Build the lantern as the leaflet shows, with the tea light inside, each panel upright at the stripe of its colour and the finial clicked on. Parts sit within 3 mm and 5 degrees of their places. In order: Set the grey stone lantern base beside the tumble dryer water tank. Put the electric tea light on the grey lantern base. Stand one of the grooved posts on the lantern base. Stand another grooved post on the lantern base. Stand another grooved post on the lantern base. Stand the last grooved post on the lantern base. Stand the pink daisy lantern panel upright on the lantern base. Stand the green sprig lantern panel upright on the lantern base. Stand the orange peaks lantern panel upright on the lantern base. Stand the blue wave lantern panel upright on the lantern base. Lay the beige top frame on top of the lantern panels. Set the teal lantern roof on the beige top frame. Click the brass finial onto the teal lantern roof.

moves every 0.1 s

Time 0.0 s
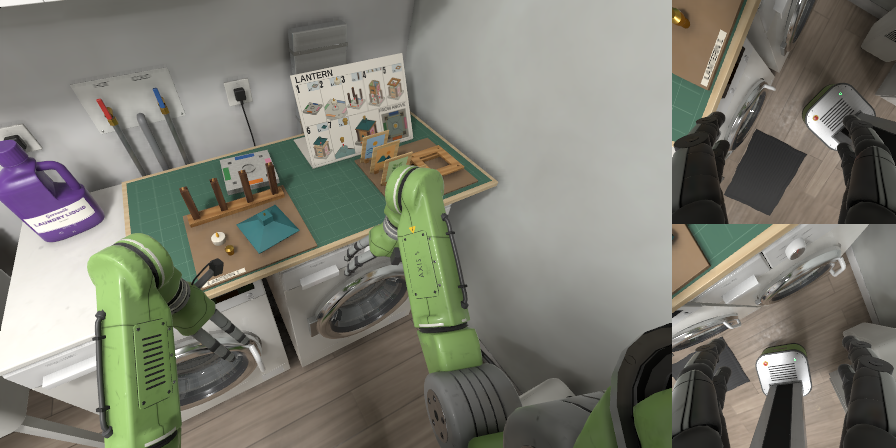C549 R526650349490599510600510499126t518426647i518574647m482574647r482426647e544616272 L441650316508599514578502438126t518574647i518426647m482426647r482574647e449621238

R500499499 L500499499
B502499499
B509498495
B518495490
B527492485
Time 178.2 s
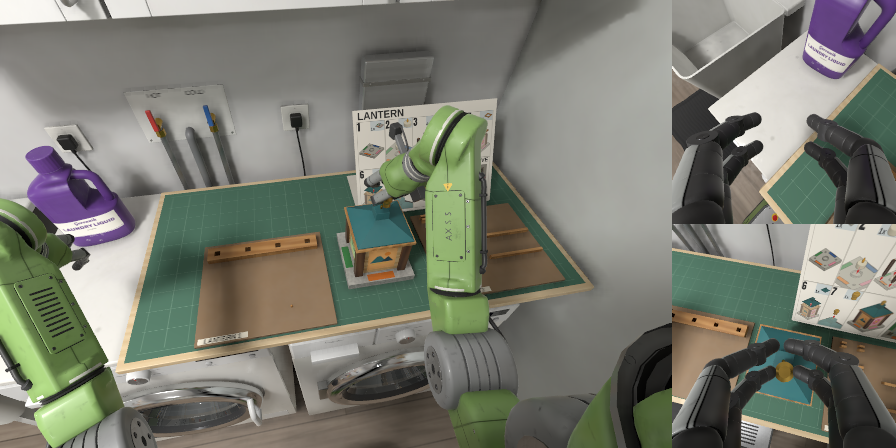C549 R527617375478583551591499541000t519492641i518503640m482517646r482483645e545613284 L367629332454582533558500581049t518533646i518467646m482467647r482533646e434616257

R500500498t500511494i500485491m500467482r500532482
Rt500504498i500495498m500476489r500523489
Rt500497501i500504502m500485494r500514494
R501499499t500490504i500513506m500495499r500504499
Rt500489504i500515506m500499500r500501500
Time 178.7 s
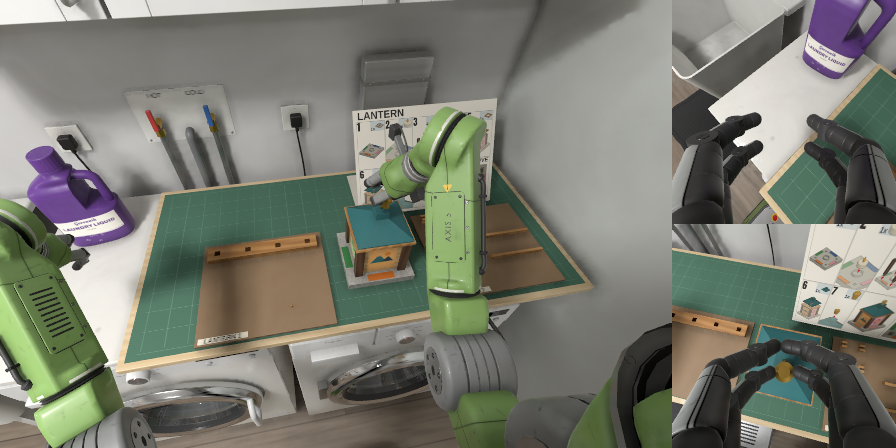C549 R527617375478583551591499541002t518488643i518507641m482517646r482482645e545613283 L367629332454582533558500581049t518533646i518467646m482467647r482533646e434616257

Rt500496501i500505502m500492497r500509497
R500499500t500511495i500485492m500478490r500523490
R499500501t500523488i500470482m500465480r500535480
R499501502t500520490i500474484m500465480r500535480
R498502503t500511494i500484491m500466481r500534481
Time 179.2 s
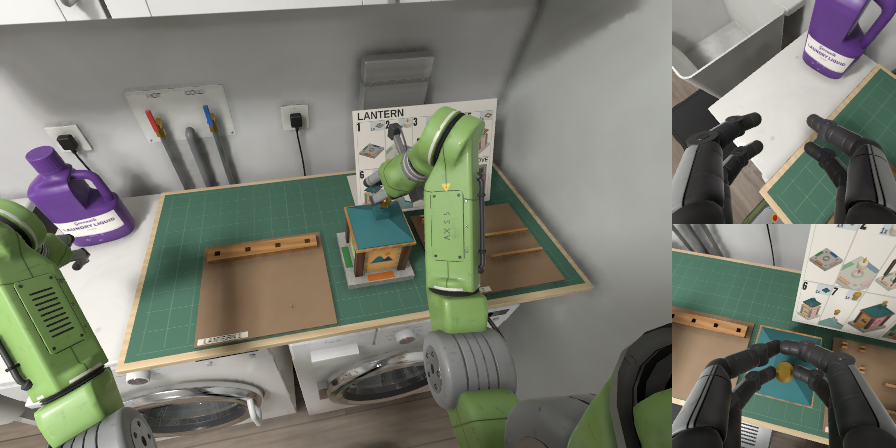C549 R527617376478583551591499541000t518492641i518502638m482517645r482483645e545613284 L367629332454582533558500581049t518533646i518467646m482467647r482533646e434616257

R498502503t500505498i500493497m500475488r500525488
R498502503500500501500t500498501i500502502m500484494r500516494
R499502502t500491503i500511505m500493498r500506498
R500502501t500488504i500516506m500499500r500501500
R500503500t500497501i500505502m500490496r500510496
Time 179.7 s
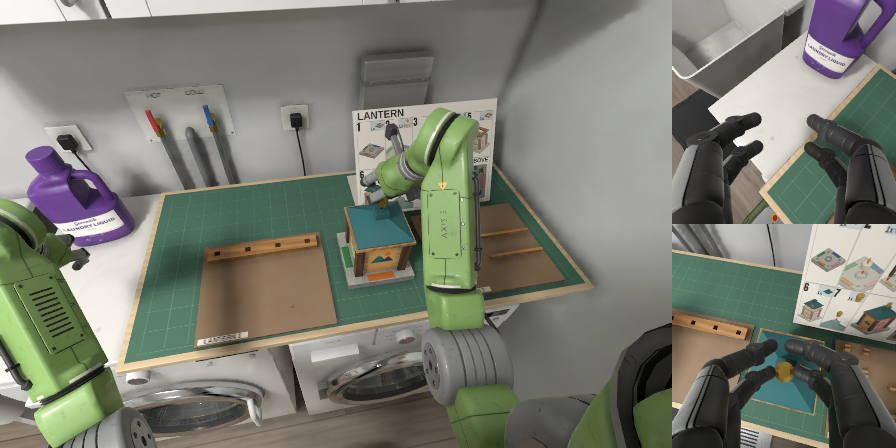C549 R526619378477583551591500541011t519484644i518511643m482518646r482482646e545614285 L367629332454582533558500581049t518533646i518467646m482467647r482533646e434616257

R500504500t500512495i500485492m500476489r500524489
R500505499t500523489i500469482m500464480r500536480
R500505499i500475485
R501504499t500509496i500488494m500470485r500530485
R501502499t500502499i500498499m500479491r500521491
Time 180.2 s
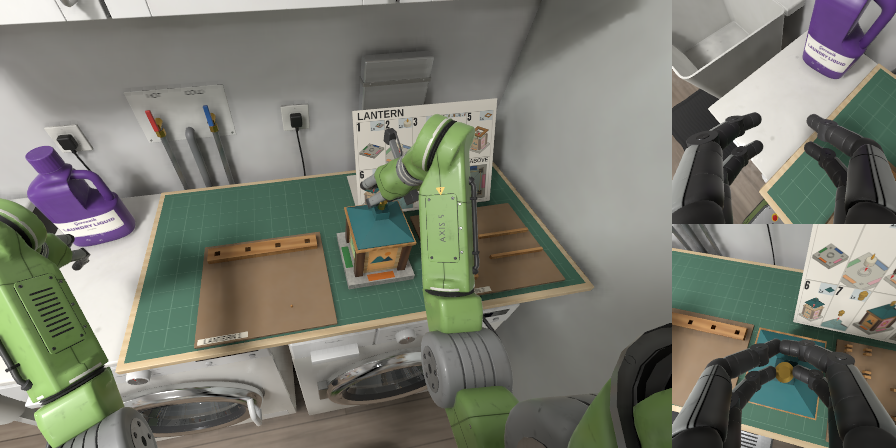C549 R526622378477583551591500541000t518492641i518502639m482517645r482484645e545615284 L367629332454582533558500581049t518533646i518467646m482467647r482533646e434616257

Rt500495502i500507503m500488496r500512496
Rt500488504i500516506m500498500r500502500
Rt500490503i500513505m500497499
Rt500504498i500495498m500483493r500517493
Rt500519491i500475487m500469484r500531484
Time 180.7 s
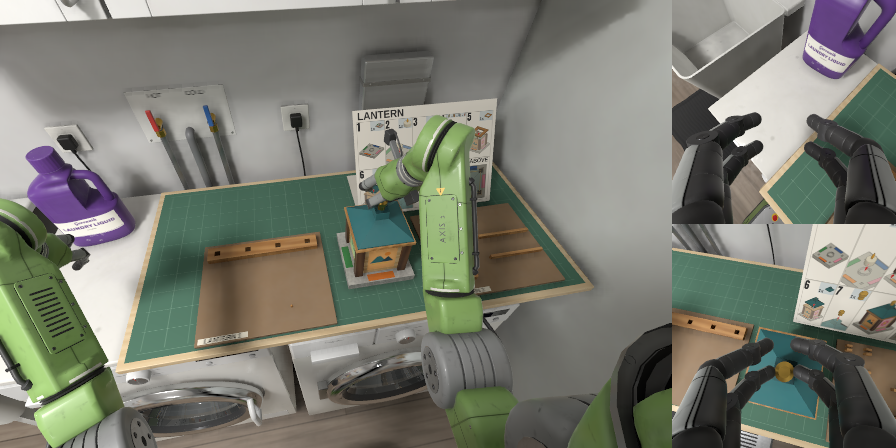C549 R526622378477583551591500541015t519483644i518514644m482518646r482482646e545615284 L367629332454582533558500581049t518533646i518467646m482467647r482533646e434616257

R500500499t500522489i500470482m500464479r500536479
Rt500514493i500481488m500465480r500535480
Rt500508496i500489494m500470485r500530485
Rt500501500i500498500m500479491r500521491
Rt500495502i500507503m500488496r500511496
Rt500488504i500516506m500499500r500501500
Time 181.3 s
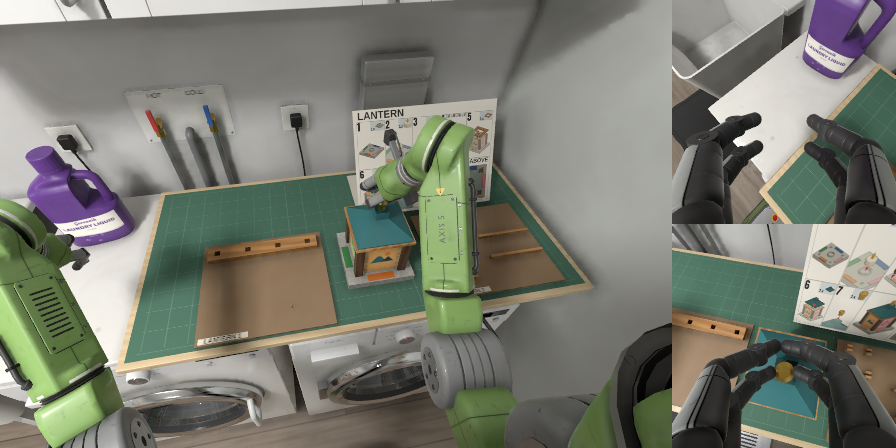C549 R526622378477583551591500541001t518489642i518506641m482517645r482483645e545615284 L367629332454582533558500581049t518533646i518467646m482467647r482533646e434616257

Rt500489504
Rt500501500i500499500m500487495r500513495
R500500499t500505499i500494498m500488496r500512496
Rt500499500i500501500m500497498r500503498
Rt500490503i500513504m500505501r500494501
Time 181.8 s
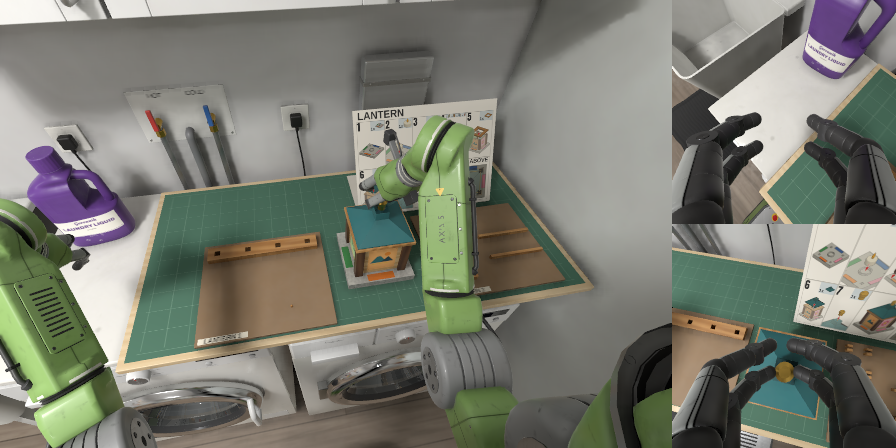C549 R526622378477583551591500541013t519483644i518513643m482519645r482482645e545615284 L367629332454582533558500581049t518533646i518467646m482467647r482533646e434616257

Rt500488503i500515504m500507501r500492501
Rm500508501r500491501
Rm500505501r500495501
Rt499500500m500502500r500498500
Rt500501500
Rr500501500
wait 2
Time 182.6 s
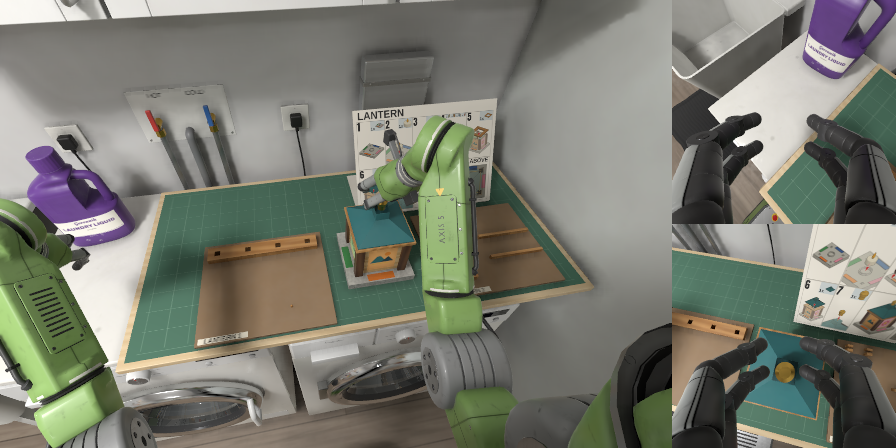C549 R526622378477583551591500541035t518475647i518526647m482526646r482475646e545615284 L367629332454582533558500581049t518533646i518467646m482467647r482533646e434616257

R501497499t500503500i500496500m500497500r500503500
R501494499t500505500i500495500m500496500r500505500
R501493499t500505500i500495500m500496500
R501493498t500505500i500495500m500496500r500505500
R500493498t500505500i500495500m500496500r500505500
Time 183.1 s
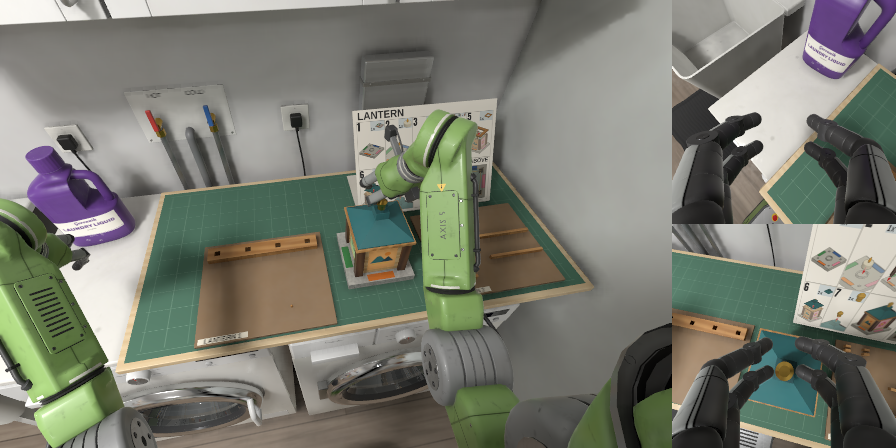C549 R526619378477583551591500541022t518481647i518520647m482521646r482480646e545614285 L367629332454582533558500581049t518533646i518467646m482467647r482533646e434616257

R500494499t500505500i500495500m500496500r500505500
R501494499t500505500i500495500m500496500r500505500
R501495499t500505500i500495500m500496500r500505500
R501496499t500505500i500494500m500496500r500505500
R500497499t500505500i500494500m500496500r500505500
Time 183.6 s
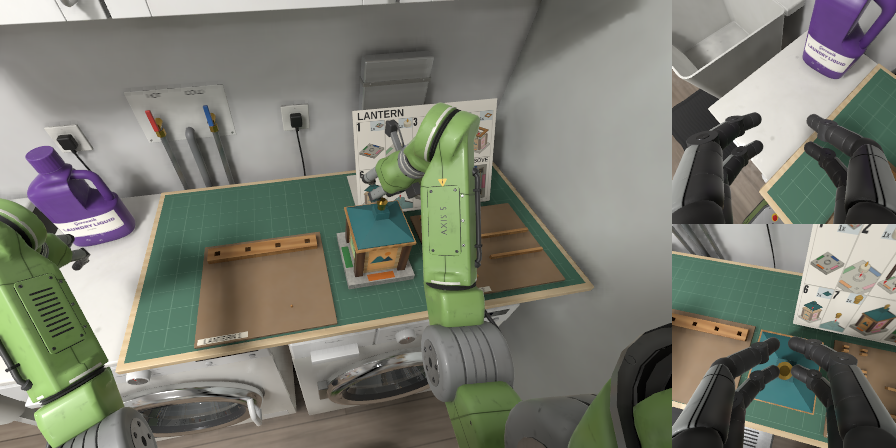C549 R526617378477583551591500541007t518489647i518512647m482515646r482487647e545613286 L367629332454582533558500581049t518533646i518467646m482467647r482533646e434616257

Rt500505500i500494500m500496500r500505500
R501500499t500505500i500494500m500496500r500505500
R501501499t500505500i500495500m500496500r500505500
R501502499t500503500m500496500r500505500
R500503498m500496500
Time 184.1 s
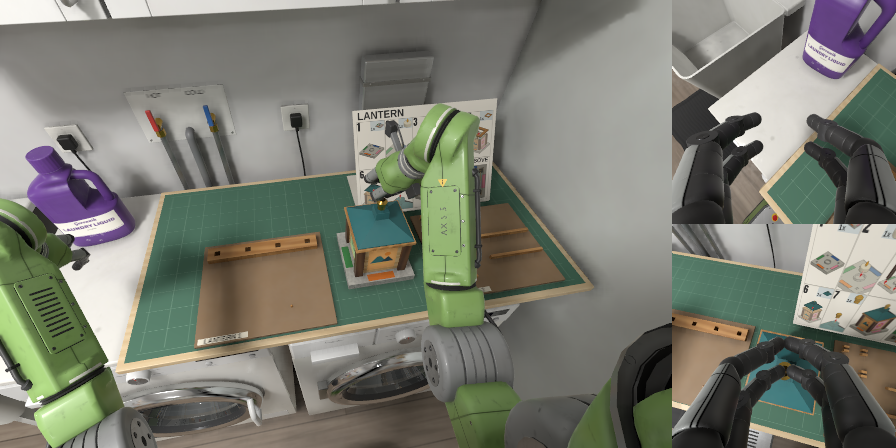C549 R526617378477583551591500541000t518494647i518507648m482510646r482494647e545613286 L367629332454582533558500581049t518533646i518467646m482467647r482533646e434616257

R500504498m500495500
R501505499m500495500
R501507499t500504498i500494497m500497498r500503498
R501509499t500505497i500491496m500495497r500506497
R500510500t500505498
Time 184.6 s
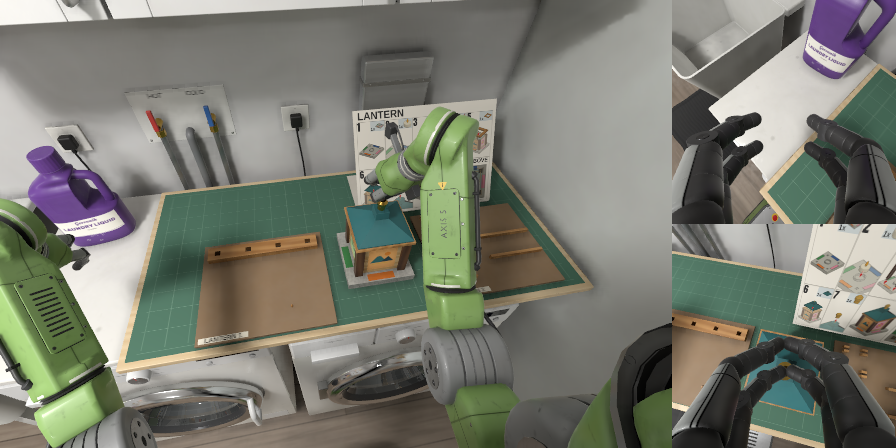C549 R526618378477583551591500541000t518494647i518506647m482510646r482496646e545614286 L367629333454582533558500581049t518533646i518467646m482467647r482533646e434616257

Rt500505498i500492497
hold
Rr500504499
R501508499i500493497
R501507499t500504498i500494497
R501503499t500497500i500501499m500501500r500496501
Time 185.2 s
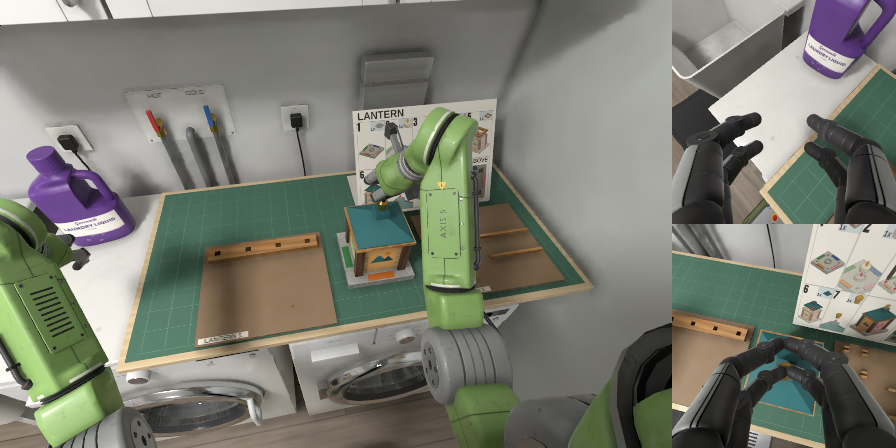C549 R526618378478583551591500541000t518494647i518507647m482510646r482496645e545614286 L367629333454582533558500581049t518533646i518467646m482467647r482533646e434616257

R501497499t500483500i500515500m500512501r500483502
R501489497t500476500i500524500m500520501r500474502
R502480492t500479500i500523500m500519501r500476501
R504475483t500489499i500514499
R505474477m500505499
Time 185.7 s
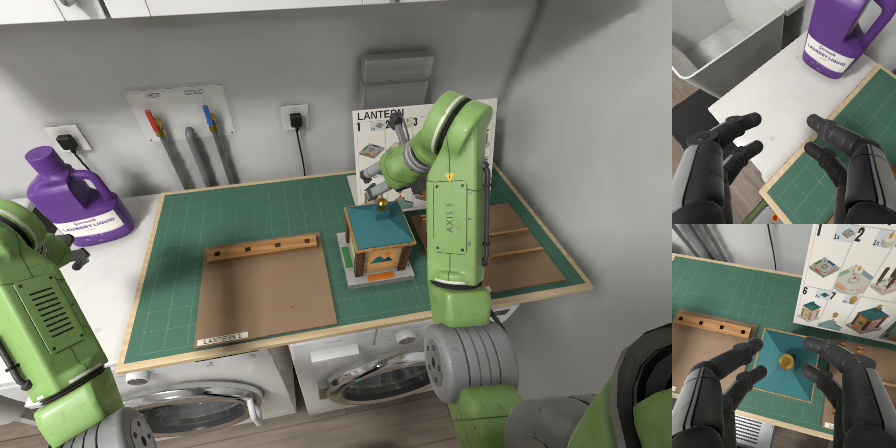C549 R527610373477583551591500541045t518469647i518530647m482530647r482470647e545610285 L367629332454582533558500582049t518533646i518467646m482467647r482533646e434616256

R505478476i500501500e501494494
R504483479e501497496
R504489485e501498498
R503493490
R502496494
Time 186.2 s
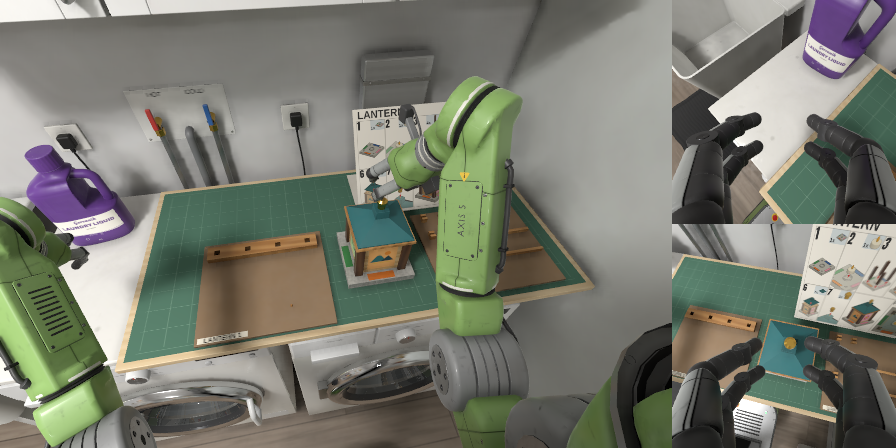C549 R528602365477583551591500541046t518469646i518531647m482531646r482469647e546608282 L367628332454582533558500582049t518533646i518467646m482467647r482533646e434616257

R501497496
R501499497
hold
hold
hold
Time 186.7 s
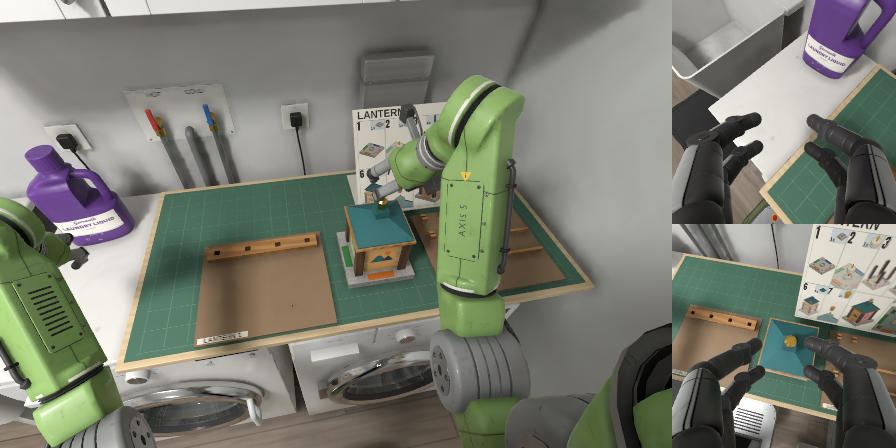C549 R528602365477583551591500541046t518469646i518531647m482531646r482469647e546607282 L367628332454582533558500582049t518533646i518467646m482467647r482533646e434616257

hold
hold
hold
hold
hold
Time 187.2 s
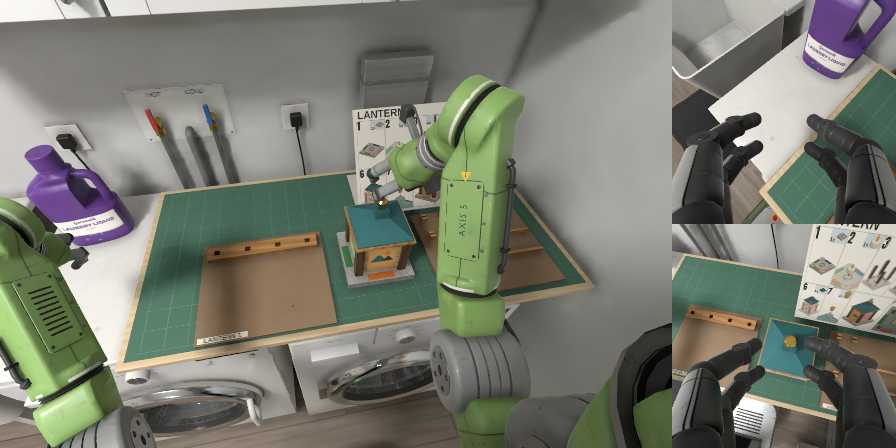C549 R528602365477583551591500541046t518469646i518531647m482531646r482469647e546607282 L367628332454582533558500581049t518533646i518467646m482467647r482533646e434616257

done
